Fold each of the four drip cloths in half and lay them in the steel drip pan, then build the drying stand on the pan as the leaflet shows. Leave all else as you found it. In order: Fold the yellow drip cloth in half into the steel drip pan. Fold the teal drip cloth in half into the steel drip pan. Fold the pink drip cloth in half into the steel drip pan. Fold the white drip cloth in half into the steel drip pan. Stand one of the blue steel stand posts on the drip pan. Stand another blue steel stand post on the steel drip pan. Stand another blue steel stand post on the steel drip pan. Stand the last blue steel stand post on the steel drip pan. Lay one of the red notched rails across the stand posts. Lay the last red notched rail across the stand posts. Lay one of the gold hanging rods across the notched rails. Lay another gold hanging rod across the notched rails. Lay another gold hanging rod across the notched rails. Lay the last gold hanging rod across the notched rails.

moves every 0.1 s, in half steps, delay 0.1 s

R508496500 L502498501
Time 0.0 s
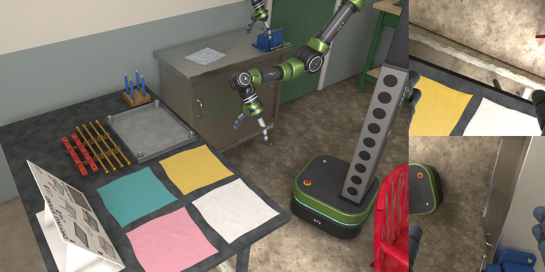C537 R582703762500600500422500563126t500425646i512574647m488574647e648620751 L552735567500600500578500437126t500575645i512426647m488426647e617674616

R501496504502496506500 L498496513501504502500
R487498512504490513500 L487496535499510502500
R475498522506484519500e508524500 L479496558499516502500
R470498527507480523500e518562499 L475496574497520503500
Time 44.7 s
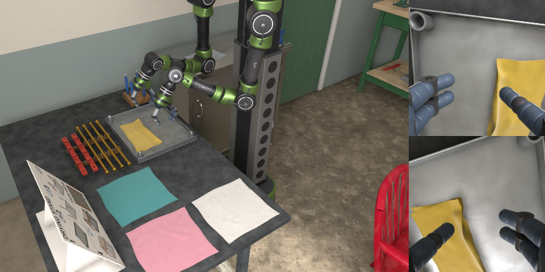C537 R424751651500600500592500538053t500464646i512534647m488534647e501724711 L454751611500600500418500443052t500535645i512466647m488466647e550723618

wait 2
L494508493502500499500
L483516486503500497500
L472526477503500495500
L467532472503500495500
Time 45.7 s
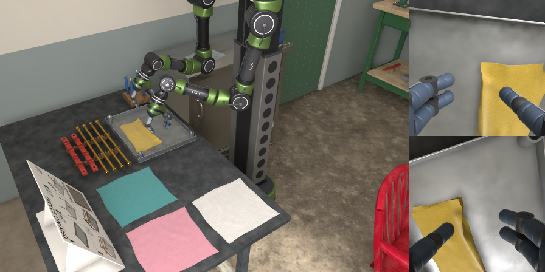C537 R424751651500600500592500538053t500464646i512534647m488534647e501724711 L445760604505600504418506443052t500536645i512466647m488466647e541722617

L458540464505500494500
L461538465505500494500
L465534471503500495500
L472530475503500495500
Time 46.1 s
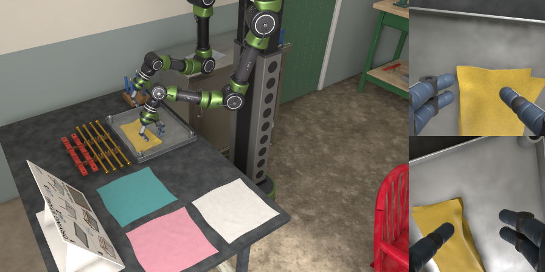C537 R424751651500600500592500538053t500464646i512534647m488534647e501724711 L438767598509599507418512443052t500536645i512466647m488466647e533720615

L481528485
L491526492
L499524498
L502518499
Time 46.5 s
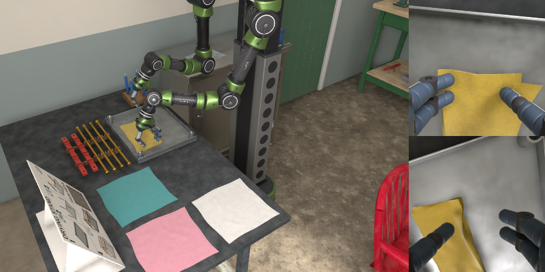C537 R424751651500600500592500538053t500464646i512534647m488534647e501724711 L436771596511599507419513443052t500536645i512466647m488466647e530719614

L502512501
L502508501
L502506501
hold
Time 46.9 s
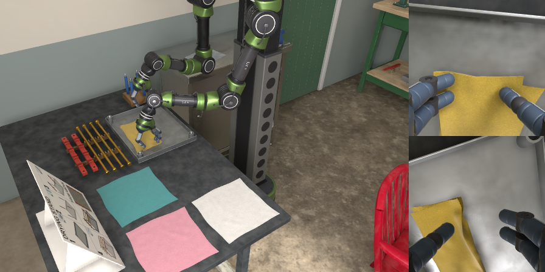C537 R424751651500600500592500538053t500464646i512534647m488534647e501724711 L436772596510599507419512443051t500534645i512466647m488466647e530719614

hold
L500502500
L498502499t500502501
L491502498
L487502498
L484502496t500504501
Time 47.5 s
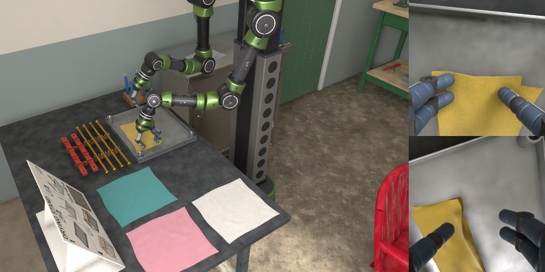C537 R424751651500600500592500538053t500464646i512534647m488534647e501724711 L434772596510599507419512443050t500533645i512466647m488466647e529718614

L484502496t500505501
L484502496
L484502496t500506501
L489502497t500506501
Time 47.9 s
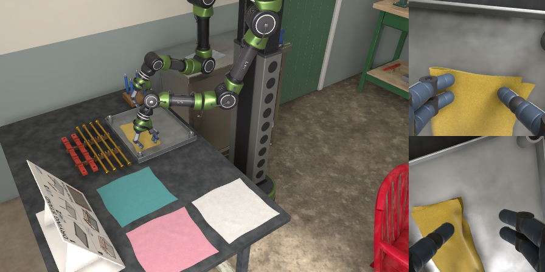C537 R424751651500600500592500538053t500464646i512534647m488534647e501724711 L431772595510599507419512443050t500533645i512466647m488466647e526717613

L493502498t500507501
hold
Lt500507501
hold
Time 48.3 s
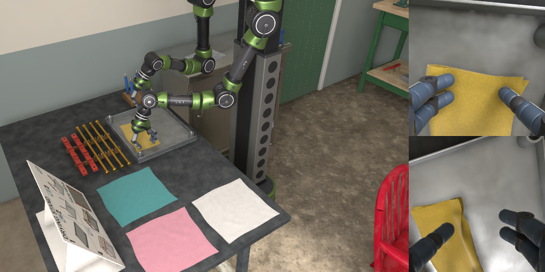C537 R424751651500600500592500538053t500464646i512534647m488534647e501724711 L430772595510599507419512443051t500535646i512466647m488466647e525717613

hold
R489502484500498500500t500501500m500500499 L502494499t500506501
R479504469i500499500m500498500 L502482499
R465506450500496500500m500499500 L501466498t500505500
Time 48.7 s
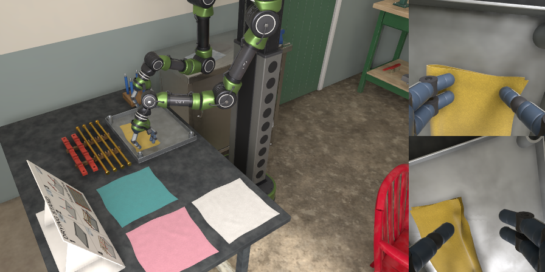C537 R423751650500600500592500539053t500465646i512534647m488534647e500724710 L430772595510599507419512443054t500538646i512466647m488466647e525717613

R460506441500496500500t500501500 L498452492m500501500
R453506432500494500500t500505499i500496499m500497499 L493458481t500494498i500504499m500504499
R450506427500494500500t500501500i500499500m500499500 L486470467499500502500t500497499i500501500m500501500
R444508420500492500500t500504499i500497499m500496499 L480484452t500495500i500501500
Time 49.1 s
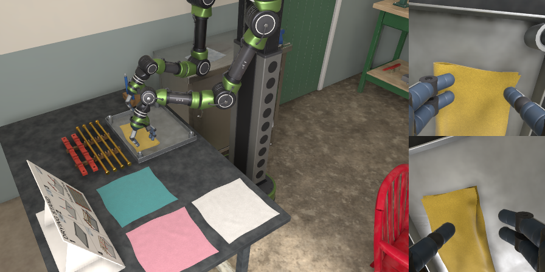C537 R416752640500600500591500541048t500467645i512532646m488532646e491724702 L430766593510599507419512443054t500538645i512467646m488468647e523716612

R441508417500492500500t500501500i500499500m500498500 L475490443497500505500t500497500i500502500m500503500
R437510412498492501500t500504500i500497500m500498500 L470490434497500505500t500490499i500508499m500509499
R437508410498492501500t500501500i500498500 L467488428495500506500t500499500i500501500m500501500
R437510410t500504500i500497500m500497500 L465486423495498506500t500494499i500505499m500504499
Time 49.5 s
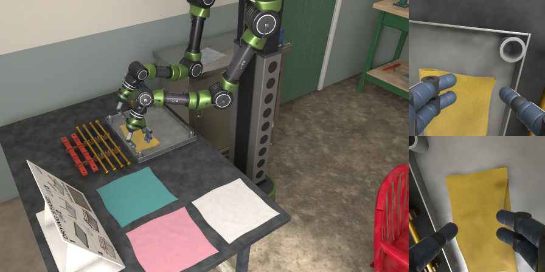C537 R405754624501600500589499546043t500470645i512530646m488530646e480720691 L424764582508600506418509443041t500531645i512472646m488473646e519714608

R437508410499492502500t500500501i500501500m500500501 L464484419495498506500t500501500i500499500m500498500
R437508410499492502500t500503500i500498500m500498500 L462486417495498506500t500499500
R439508411499492502500t500500501i500501500m500500501 L462486417495500506500i500499501m500499501
R440508415498494501500t500500499i500498501m500498500 L462486419496500507500t500496500i500502500m500503500
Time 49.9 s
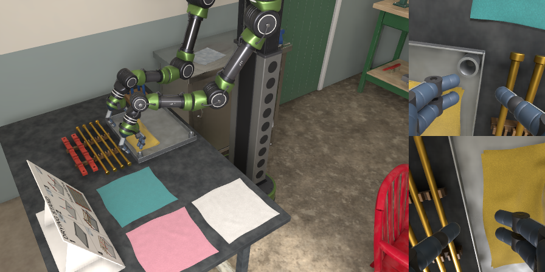C537 R394756609500600500587499550040t500472646i512529646m488529647e469714679 L418762568505600503419506442042t500531645i512471646m488471646e512709603

R444508420498494501500t500500499i500501500m500499500 L465486421t500498500i500502500m500502500
R447506426498494501500t500500499i500498500m500498499 L468486426495498506500t500494499i500505499m500505499
R452506433499494502500i500499500 L470486432495498506500t500499500i500501500m500501500
R458504439499494502500t500503499i500497499m500497499 L473488441t500496500i500502500m500503500
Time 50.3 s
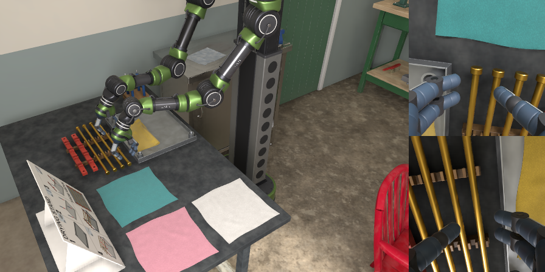C537 R386758597501600500585499552039t500472645i512528647m488527647e459705668 L413760557502600502419503442036t500527645i512474646m488474646e506704597

R465504450t500501501i500498500m500499500 L477490450497500505500t500501501i500499501m500499501
R478502467t500503500i500497500m500497500 L487492468
Rt500507499i500494499m500494499
Rt500499500i500501500m500501500 Lm500499500
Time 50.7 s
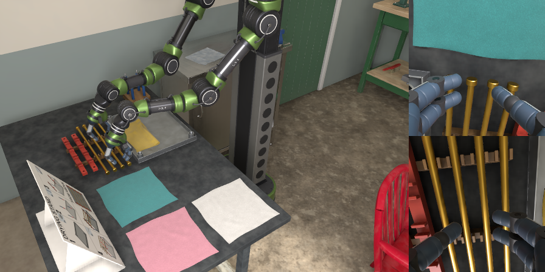C537 R380759589500600500584500554034t500474645i512526646m488525646e454699662 L409759549500600501419501442036t500527645i512473647m488474647e503700593

R502496501500500500500 L502498501
Ri500503501m500504501
hold
hold
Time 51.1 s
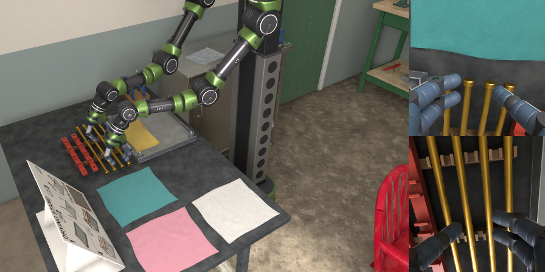C537 R380758589500600500584500554036t500473645i512526646m488526646e454698662 L409759549500600500419500442036t500527645i512473647m488474647e503700593

B500503500
B500511500
B501524500
B501537500
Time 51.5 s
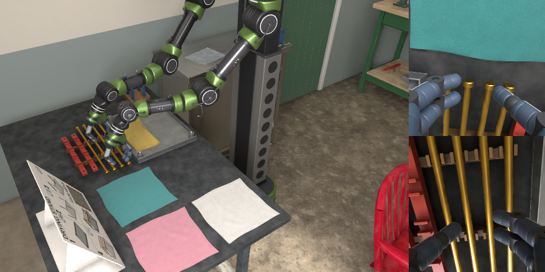C537 R381758587500600500584500554037t500473645i512526647m488526647e457698658 L410759547500600500419500442037t500527645i512473647m488473647e505700590

B501549500
B501557501
B501563501
B501565501
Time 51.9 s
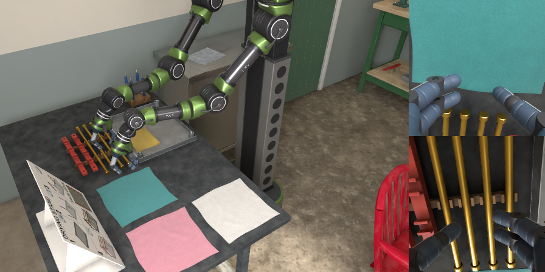C537 R395758566500600500584500554037t500473645i512526647m488526647e469698639 L424759526500600500419500442037t500527645i512473647m488473647e518700571

B502565500
B502562501
B501556501
B500547501
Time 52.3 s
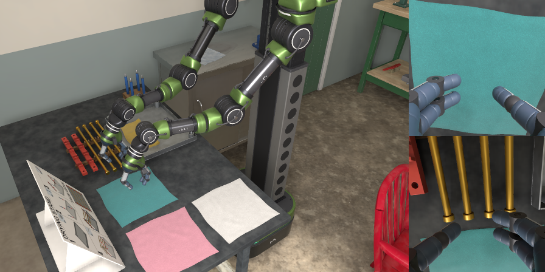C537 R407758547500600500584500554037t500473645i512526647m488526647e483698618 L436759507500600500419500441037t500527645i512473647m488473647e532700549

B501536500
B501524500
B500511500
hold
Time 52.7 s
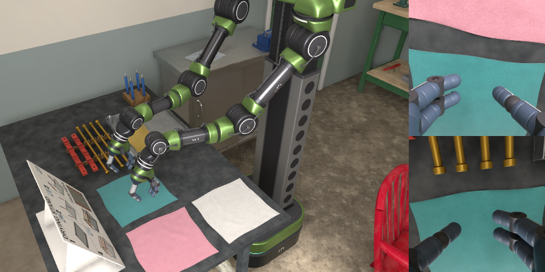C537 R415758535500600501584500554037t500473645i512526647m488526647e489698609 L444759495500600501419500441037t500527645i512473647m488473647e538700540

hold
hold
hold
hold
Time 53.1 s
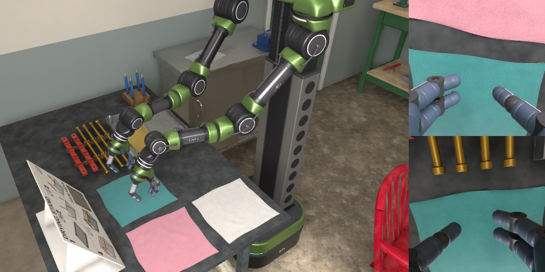C537 R415758536500600500584500554037t500473645i512526647m488526647e489698609 L444759496500600500419500441037t500527645i512473647m488473647e538700541

hold
hold
hold
hold
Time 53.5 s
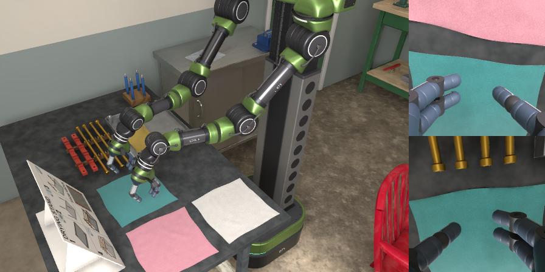C537 R415758535500600500584500554037t500473645i512526647m488526647e489698609 L444759495500600500419500441037t500527645i512473647m488473647e538700540

hold
hold
hold
R502510501 L502510501
